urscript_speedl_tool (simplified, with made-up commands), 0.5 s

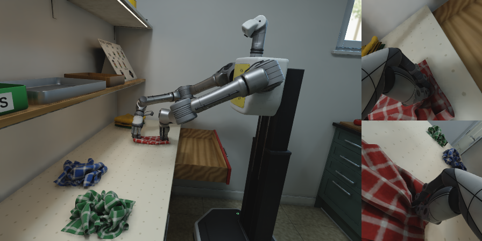R -266 493 1307, -7 99 -11, 0 -11 -99, 0, tips 19 51 132, 29 60 136, 6 59 135, -12 53 132. L -75 494 1310, -1 100 4, 14 4 -99, 0, tips 18 -45 134, 25 -60 136, 6 -60 135, -11 -54 132. Base. Camera 1313, 2 26 97, 100 -7 0

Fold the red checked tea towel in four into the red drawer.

right: speedl(in_tool([0.000, 0.000, 0.000, 0.00, 0.00, 0.00]), a=5)
right: rq_move(255)
right: set_thumb([0.000, 0.000, 0.000])
right: set_index([0.000, 0.000, 0.000])
right: set_middle([0.000, 0.000, 0.000])
right: set_ring([0.000, 0.000, 0.000])
left: speedl(in_tool([-0.001, 0.019, -0.001, 0.00, 0.00, 0.00]), a=5)
left: rq_move(255)
left: set_thumb([0.000, 0.000, 0.000])
left: set_index([0.000, 0.000, 0.000])
left: set_middle([0.000, 0.000, 0.000])
left: set_ring([0.000, 0.000, 0.000])
set_base([0.000, 0.000, 0.000])
